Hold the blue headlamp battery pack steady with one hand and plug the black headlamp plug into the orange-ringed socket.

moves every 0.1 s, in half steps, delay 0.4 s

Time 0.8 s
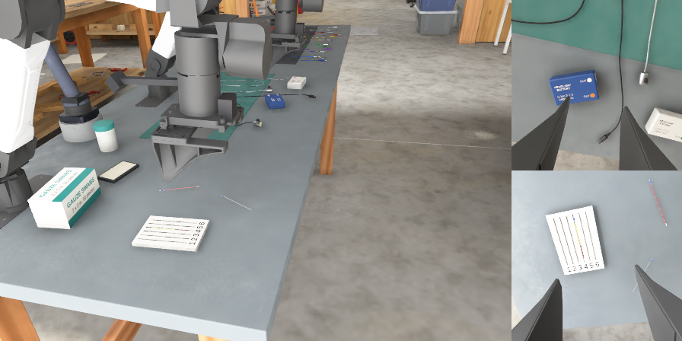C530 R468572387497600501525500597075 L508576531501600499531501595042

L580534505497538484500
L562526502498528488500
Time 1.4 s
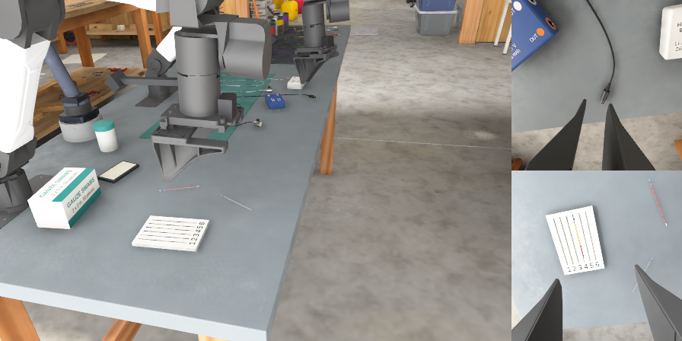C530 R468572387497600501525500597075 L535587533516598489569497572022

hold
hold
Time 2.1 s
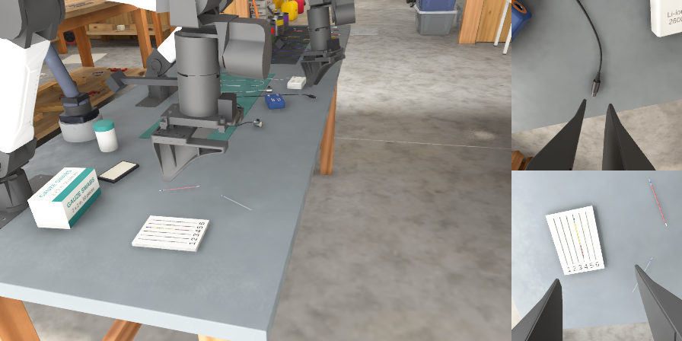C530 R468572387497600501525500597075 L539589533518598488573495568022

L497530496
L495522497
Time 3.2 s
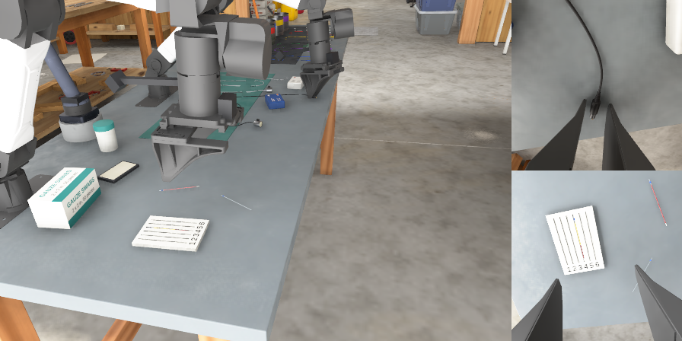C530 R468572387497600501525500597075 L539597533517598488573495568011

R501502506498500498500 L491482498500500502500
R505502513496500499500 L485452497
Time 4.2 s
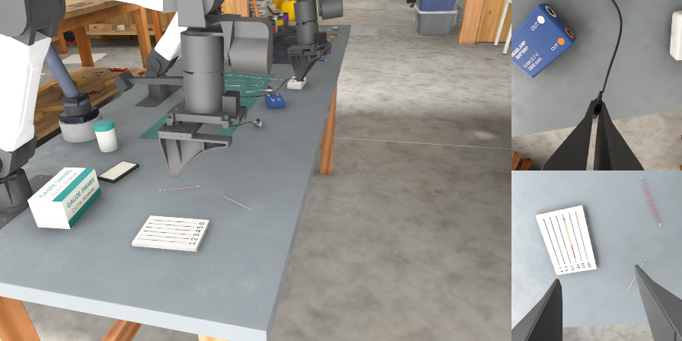C530 R470574392499600496525504597075 L527582529517598489570495571007

R509504533493502493500 L439512377498488498500
R509504535493502493500 L439518377498488500500
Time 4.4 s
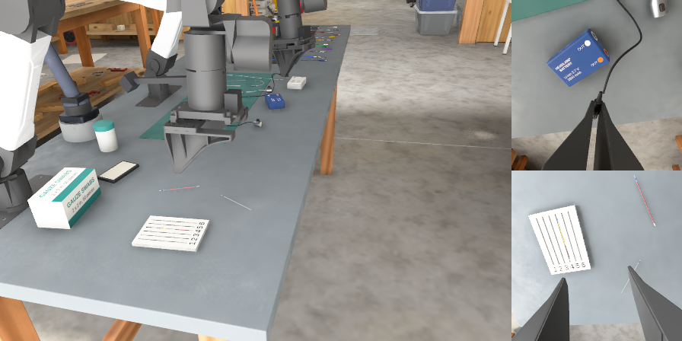C530 R471574395500600493526507596051 L516579523518598490567496574007

R509504533493502493500 L442524379500488502500
R509504533492502491500 L447526374500488502500
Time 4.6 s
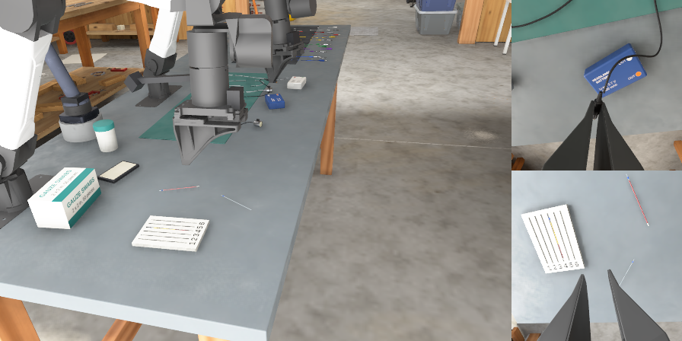C530 R472575399502599490526509596022 L508580512516598490564497577007

R508504531492500491500 L459530374498488498500
R506506531495500493500 L473538381495490497500
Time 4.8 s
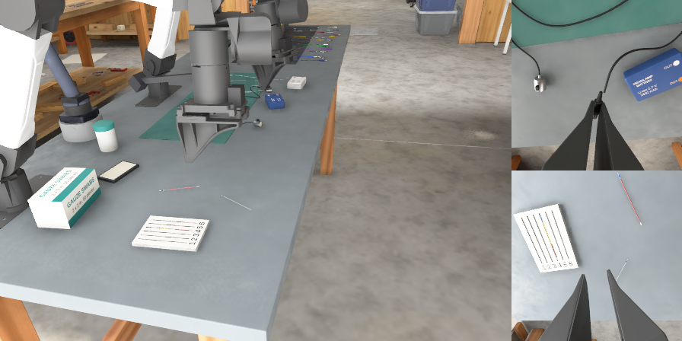C530 R473576402504599488527511596022 L502581500518598490560497580007

R507506527495502493500 L480552410498492498500
R506504521 L483560442500494500500
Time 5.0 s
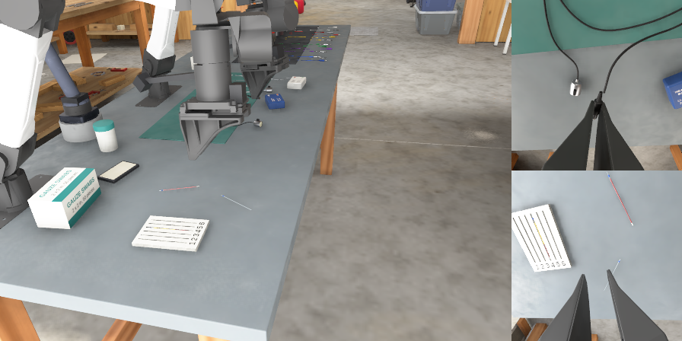C530 R474576405506599485528513595022 L496583488518598490557498582007

R505502513497500494500 L488552470
R504502507 L497534486500498500517
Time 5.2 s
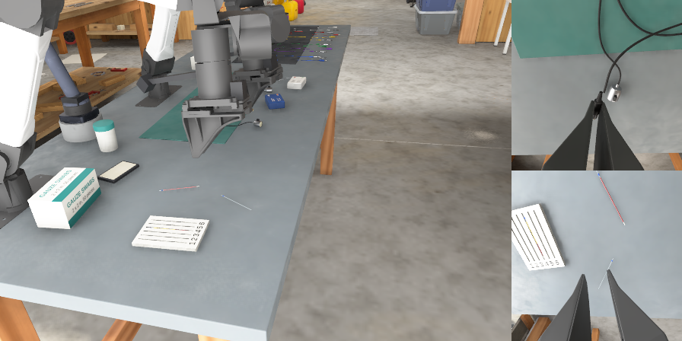C530 R474577408508598482529514595022 L492586475518598490553499585007

R501502506 L499520494
hold
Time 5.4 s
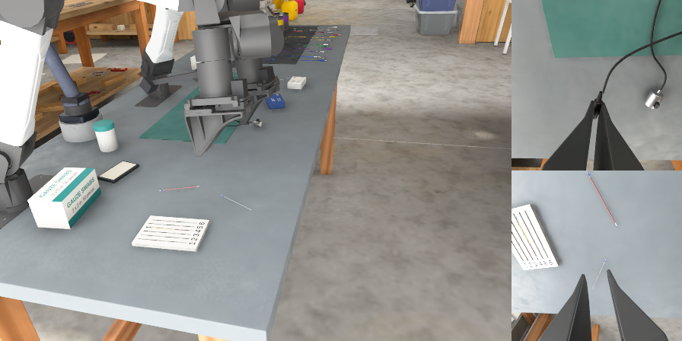C530 R475578411510598481530515594022 L491590465520597489551500586007

L500508502
hold
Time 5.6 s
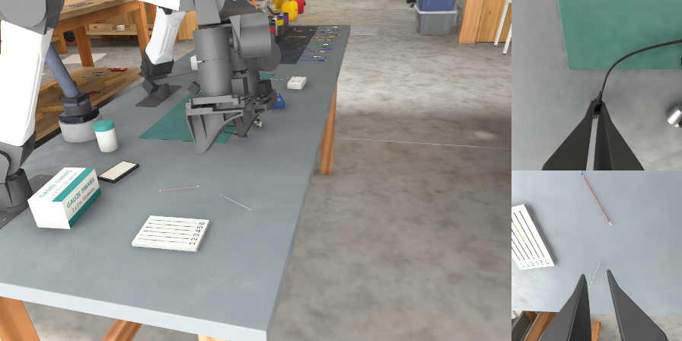C530 R476578413512597480530516594022 L489596462520598490549499587007

hold
hold
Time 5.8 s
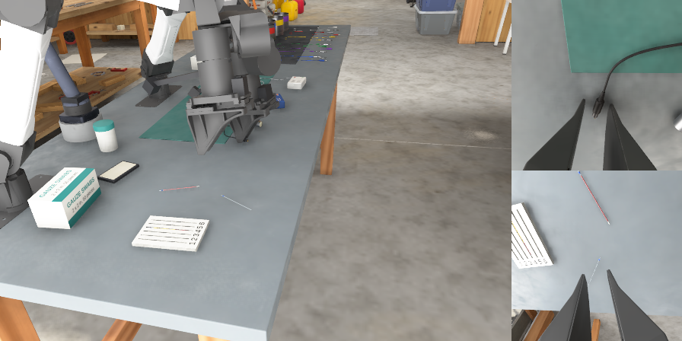C530 R476578413512597480530516594022 L489597461520597489549500587024

hold
hold
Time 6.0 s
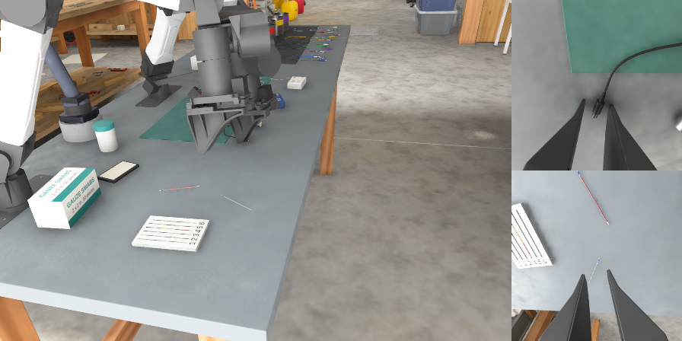C530 R476578413512597480530516594022 L490597461520597489549500587024

hold
hold
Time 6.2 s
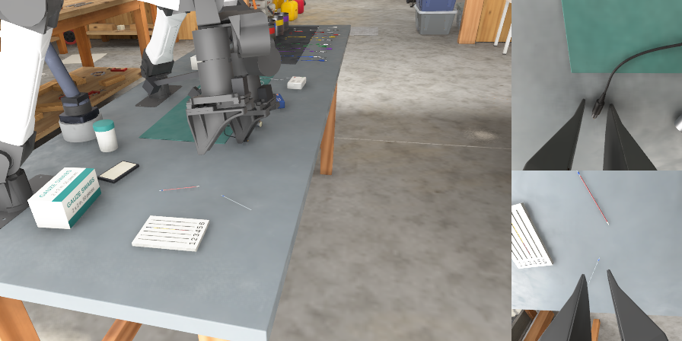C530 R476578413512597480530516594022 L489597461520597489549500587024

hold
hold
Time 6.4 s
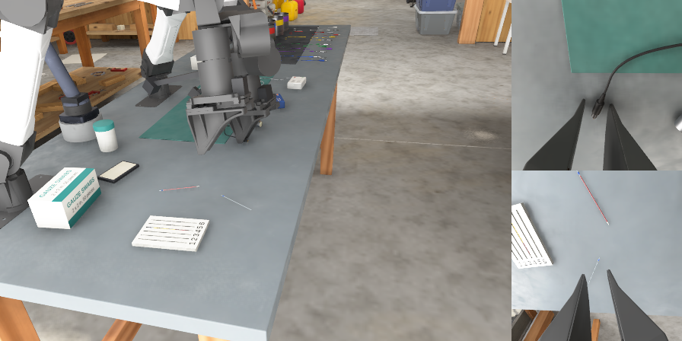C530 R476578413512597480530516594022 L489597461520597489549500587024

hold
R500500500
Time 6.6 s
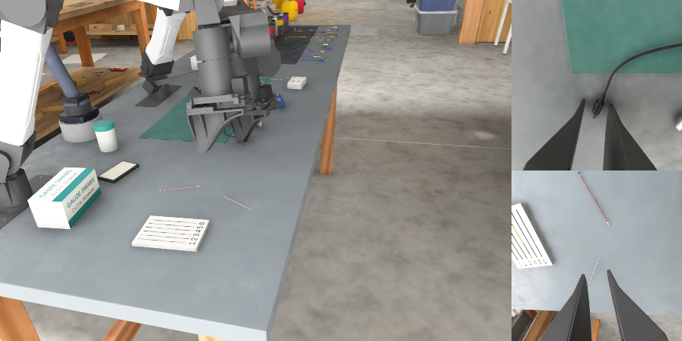C530 R476578413512597480530516594022 L489597461520597489549500587024

hold
hold
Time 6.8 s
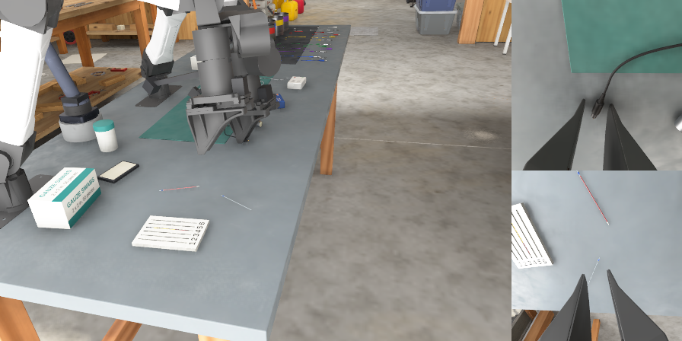C530 R476578413512597480530516594022 L489597461520597489549500587024

hold
hold
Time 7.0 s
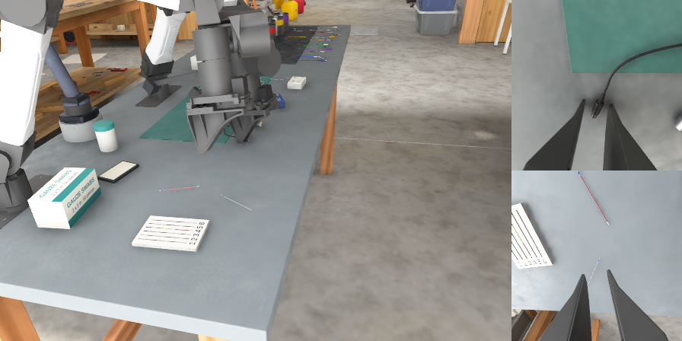C530 R476578413512597480530516594022 L489597461520597489549500587024

hold
hold
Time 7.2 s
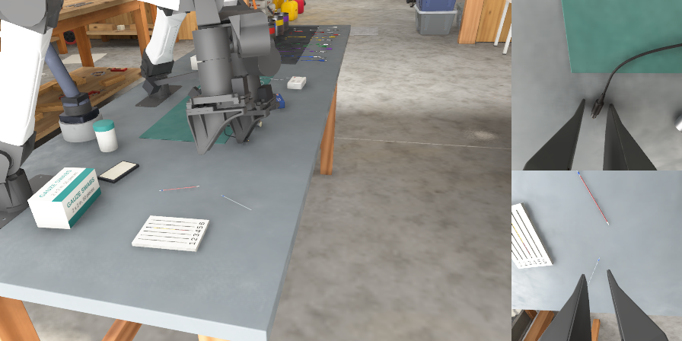C530 R476578413512597480530516594022 L489597461520597489549500587024

hold
hold
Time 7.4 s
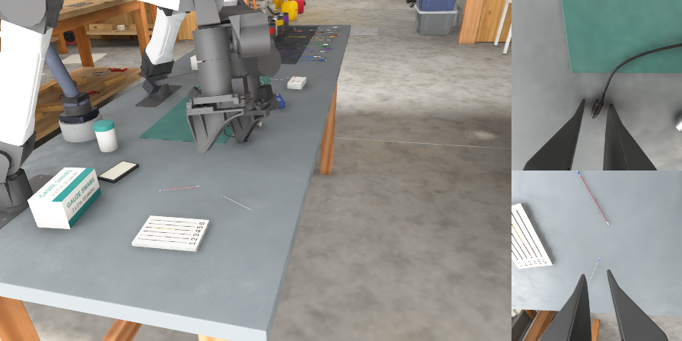C530 R476578413512597480530516594022 L489597461520597489549500587024

hold
hold
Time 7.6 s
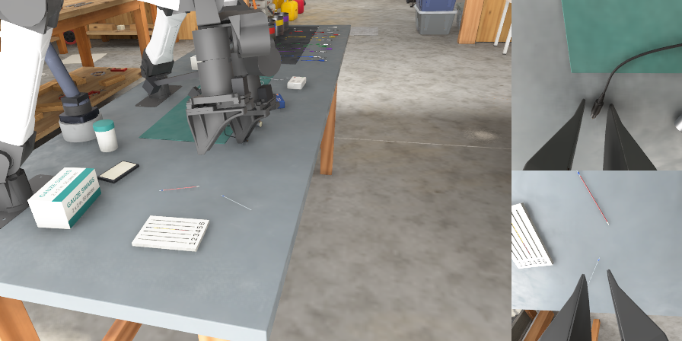C530 R476578413512597480530516594022 L489597461520597489549500587024

hold
hold
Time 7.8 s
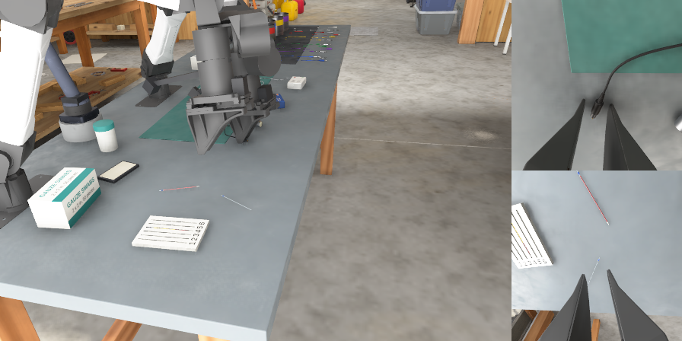C530 R476578413512597480530516594022 L489597461520597489549500587024

hold
R501500504498500498500 L501504504
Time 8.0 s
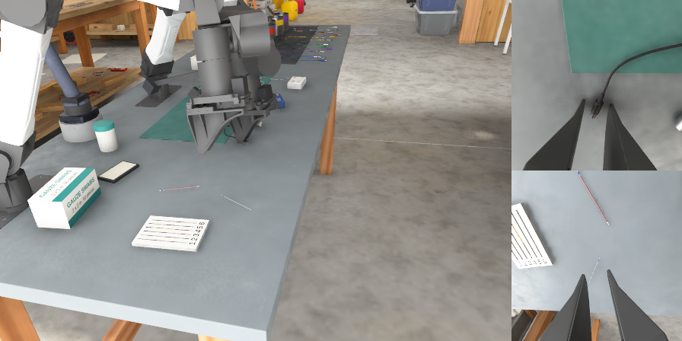C530 R476578413512597480530516594022 L489597461520597489549500587024

R505504517496504493500 L504482511502502502500
R511508537495506485500 L507456525504508501500
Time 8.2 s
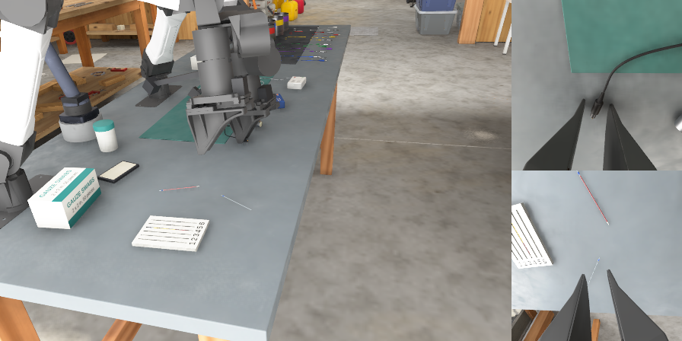C530 R476578413512597480530516594022 L489597461520597489549500587024

R519512564493510475500 L521444563511524504500
R525514585491512465500 L532448600517542505540
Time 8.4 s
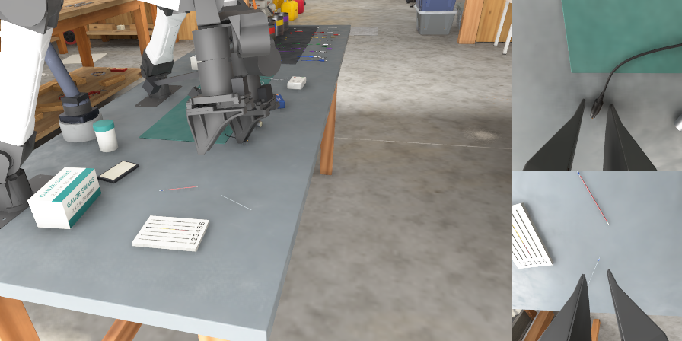C530 R476578413512597480530516594022 L489597461520597489549500587024

R531518596492514461500 L540460623516554507540
R531520598495514462500 L543474626510558508540
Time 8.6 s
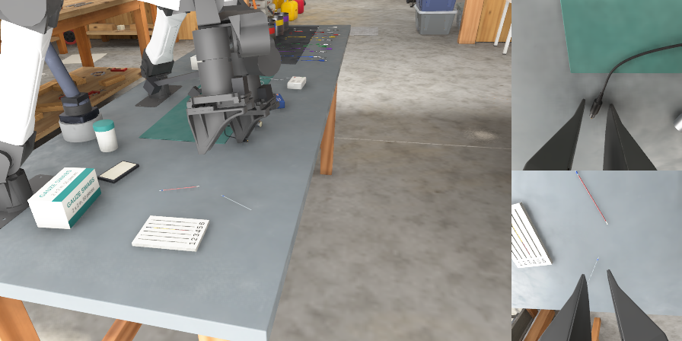C530 R476579415514597479531516594022 L490596462519598489550500587024

R532516600497514464500 L544486622505558507500
R530516602497512466500 L547494617499558504500
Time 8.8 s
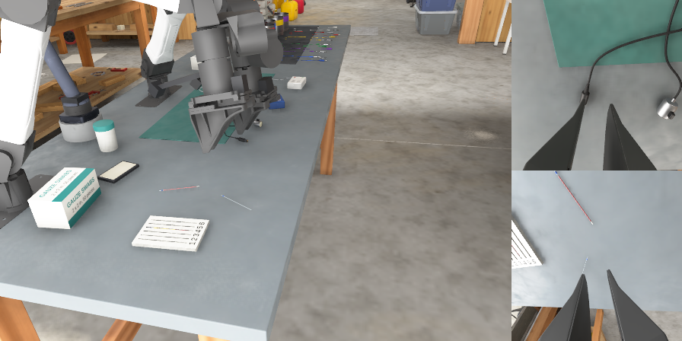C530 R478580420520595476535516592022 L491592467517598492555497583024

R527518599498508468500 L545500615494558501500
R525518595497506472500 L544504618492554500500
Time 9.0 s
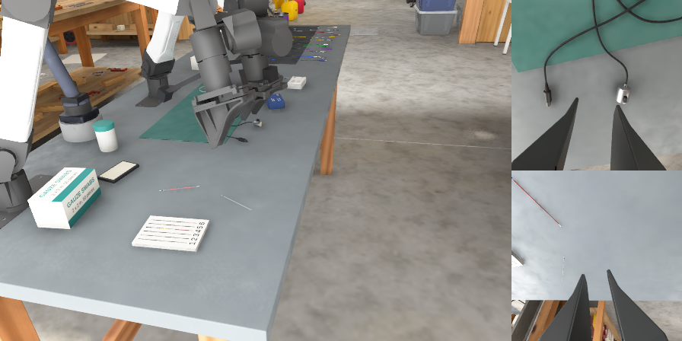C530 R481582430531591472541514590022 L495588479514599495570494572048

R519520578496504480500 L533506604491546498500
R516518560495502485500 L527504584491538496500
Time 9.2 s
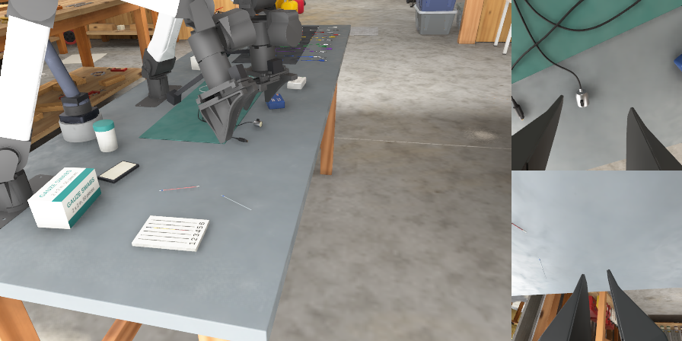C530 R484583440541586469547508588022 L500586491510599495583494556066

R510514539496502491500 L517502558491526496500
R509508525 L510500533493516495500
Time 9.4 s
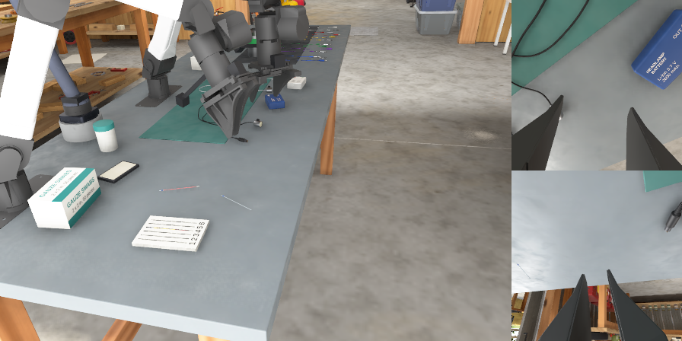C530 R487585450550580467551503586022 L505586503508599491592496538066

R505504513498500498500 L505498515
hold
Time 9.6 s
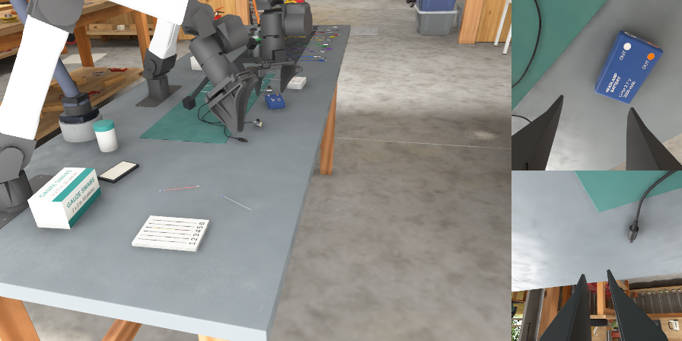C530 R489587458555576465553501585022 L509587514507599488597496522066

R500504502
hold
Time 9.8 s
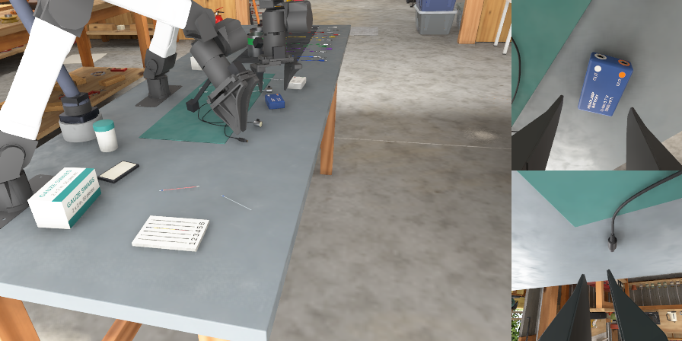C530 R490588462557573464553500585022 L511588520507598484599495512066

R498504502500500500500 L500500500
R496504509504502497500 L500512498500502498500
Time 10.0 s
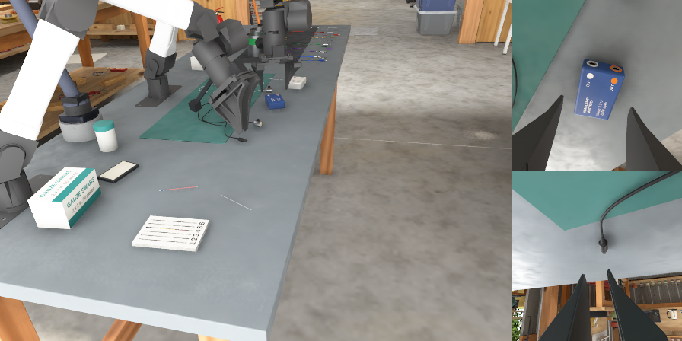C530 R491589463558573464554500584022 L511588522507598483599494510066

R492510514507504493500 L499526496502504498500
R489518518511506492500 L499536496
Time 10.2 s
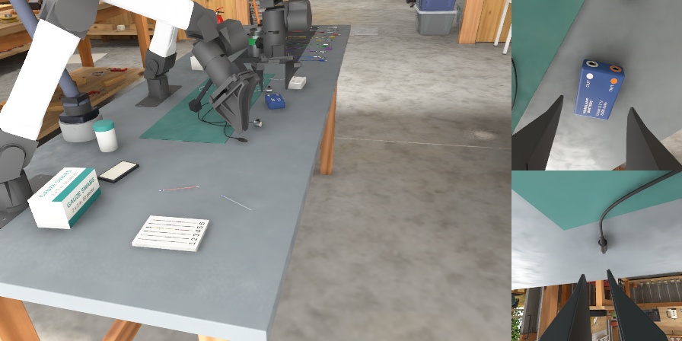C530 R491589463558573463554500584022 L511588522507598483599494510066

R490522520511508492500 L502540498
R495520515 L500534500
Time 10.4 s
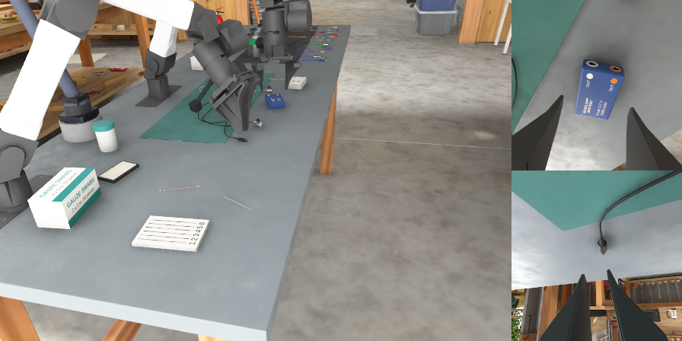C530 R491589464558573463554500584022 L511588522507598483599494509066

R498520509 L497526496500502502460
R500522500 L498514498500500502460
